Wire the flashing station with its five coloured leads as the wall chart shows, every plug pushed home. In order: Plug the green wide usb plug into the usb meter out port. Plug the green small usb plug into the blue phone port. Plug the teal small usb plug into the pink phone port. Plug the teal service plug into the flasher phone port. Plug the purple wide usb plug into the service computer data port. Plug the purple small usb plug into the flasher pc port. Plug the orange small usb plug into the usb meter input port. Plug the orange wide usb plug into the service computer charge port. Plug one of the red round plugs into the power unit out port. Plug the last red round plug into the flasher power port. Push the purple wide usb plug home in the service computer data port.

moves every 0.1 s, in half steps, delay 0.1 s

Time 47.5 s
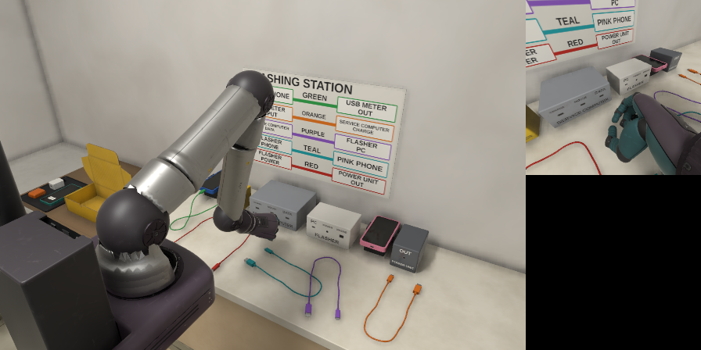C528 R496681502488577563598501518000t518536607i519558608m506544574r490540566l479539559e494558449

R516518465498456501500
R517518467494458498500
R517516469491458495500
R516516471486460492500
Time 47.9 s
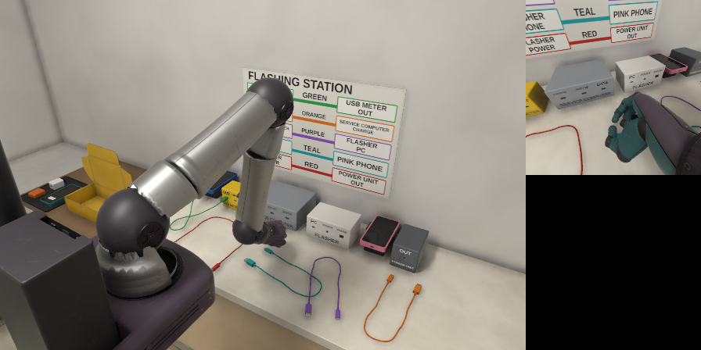C528 R499685496470578555589502545000t518536607i519558608m506544574r490540566l479539559e504560442

R514516471482462489500
R514514473483464487500
R513512475483468487500
R510510480487474488500
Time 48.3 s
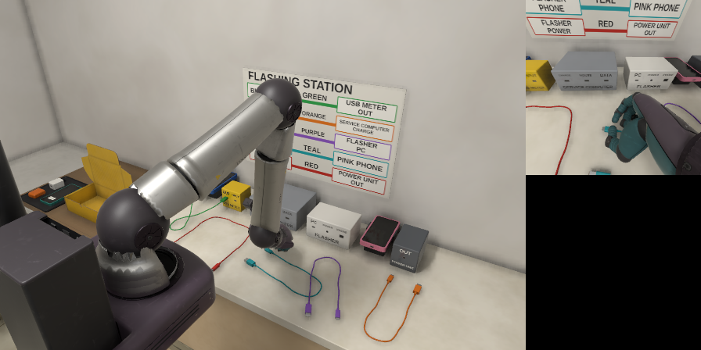C528 R501688491464584540577502564000t518536607i519558608m506544574r490540566l479539559e507559438

R506506485490480491500
R503504490
hold
hold
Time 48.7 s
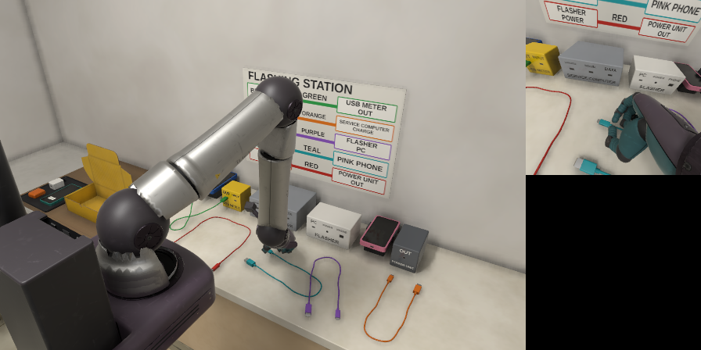C528 R502689488464588530568503573000t518536607i519558608m506544574r490540566l479539559e507558437

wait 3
R498498499
R498498501
hold
hold
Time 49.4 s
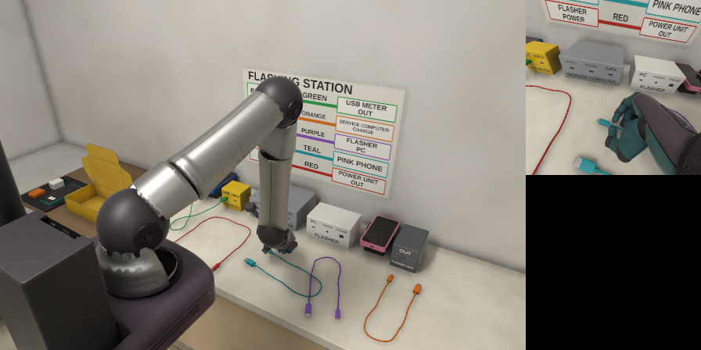C528 R502690488464588530567503574000t518536607i519558608m506544574r490540566l479539559e507558437

hold
R502506501
R505514504
R508524508
R511532511
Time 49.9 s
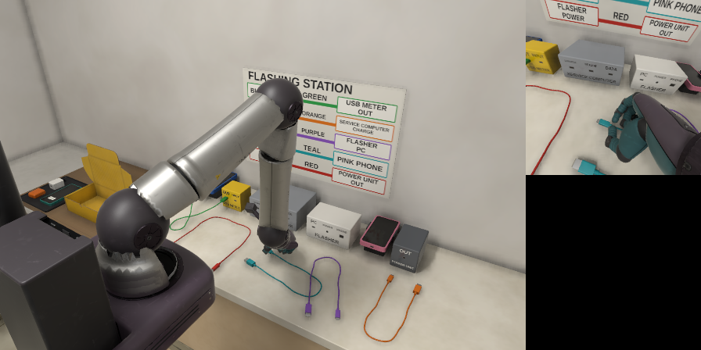C528 R503691488464588530567503574000t518536607i519558608m506544574r490540566l479539559e507559437

R510532509
R507530504
R504520501
R500514500
